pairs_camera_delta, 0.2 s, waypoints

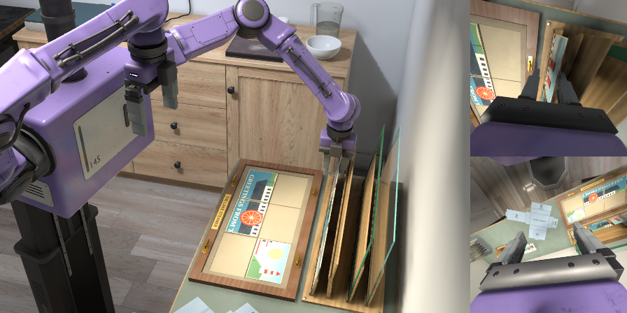R -150 -79 1062, 1 81 59, 45 -53 72, 94. L 281 40 1594, 1 81 59, 96 15 -22, 36. Base. Camera 1068, -1 -81 -59

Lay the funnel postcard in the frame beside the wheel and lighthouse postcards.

R: position x=+0 y=+0 z=+0 | L: position x=+0 y=-1 z=+1 rotation rx=+0.2 ry=-0.4 rz=-0.2 grip=-14 | base forward=+0 left=+0 turn_left=+0.0
